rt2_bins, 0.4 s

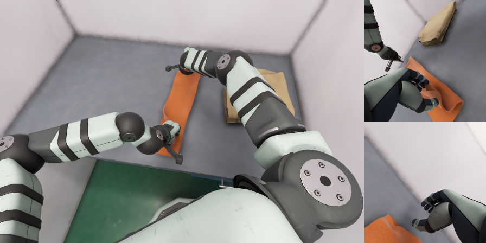R 729 -361 894, 36 -24 -90, 76 -49 43, 33, tips 13 16 105, 17 62 105, 3 62 105, -10 63 103. L 367 -117 915, 0 0 -100, -64 77 0, 36, tips 13 -15 104, 17 -64 105, 3 -64 106, -10 -64 102. Base. Head -26 60. Camera 116 -31 1510, 44 -22 -87, -44 -90 0

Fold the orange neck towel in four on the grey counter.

0 128 128 128 128 128 128 150 128 128 128 128 128 128 128 128 128 128 128 128 134 146 113 128 128 132 141 128 128 128 128 128 128 128 128 128 128 128 128 128 128 128 128 128
